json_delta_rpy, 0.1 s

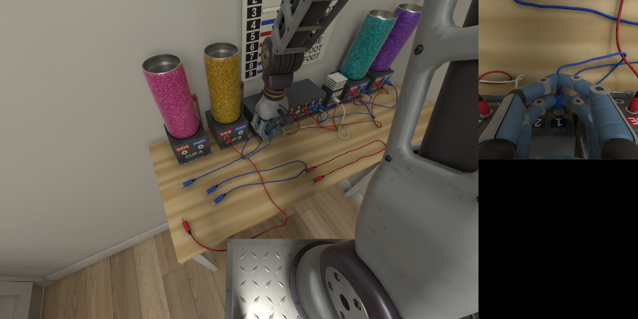R 729 96 48, 1 0 -100, -44 90 0, 0, tips 19 -5 145, 18 5 144, -18 11 145, -18 -11 146. Base. Head 0 55. Camera 304 190 493, 58 0 -82, 0 -100 0

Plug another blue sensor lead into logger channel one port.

{"arm": {"position": {"x": 0.9, "y": 0.7, "z": -0.1}, "thumb": {"thumb_x": -0.1, "thumb_y": 1.3, "thumb_z": -1.1}, "index": {"index_x": 0.0, "index_y": -0.9, "index_z": -0.8}, "middle": {"middle_x": 0.0, "middle_y": -2.0, "middle_z": -1.8}, "ring": {"ring_x": 0.0, "ring_y": 2.3, "ring_z": -2.2}}}
